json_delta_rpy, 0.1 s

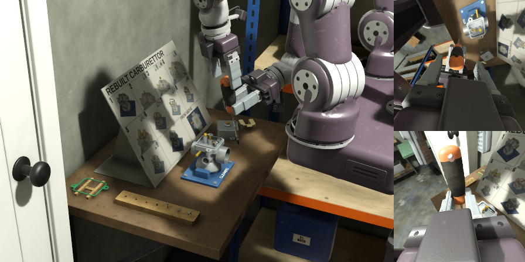R 368 -27 229, 35 88 -32, 93 -37 -1, 27. L 383 -8 311, -11 -23 -97, 93 -38 -1, 70. Base. Camera -231 1104 852, 46 -74 -48, -84 -54 3

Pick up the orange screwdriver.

{"right": {"grip": 0.22}, "left": {"position": {"x": -0.2, "y": 0.2, "z": -1.3}}}
